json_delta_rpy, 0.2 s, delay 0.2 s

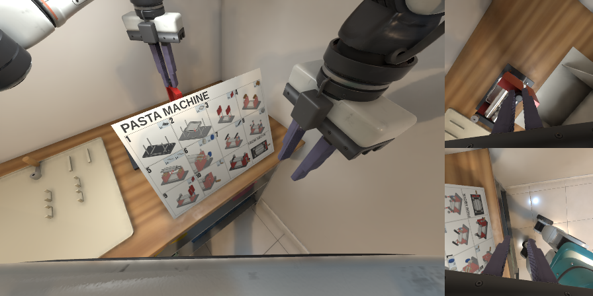R 301 -139 230, 0 0 -100, -95 -32 0, 37. L 608 154 227, 1 -1 -100, -18 -98 0, 15. Base. Camera 144 -1 489, 61 -1 -80, -2 -100 0

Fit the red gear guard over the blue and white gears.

{"left": {"position": {"x": -0.8, "y": -0.3, "z": -24.2}, "grip": 0.00}}
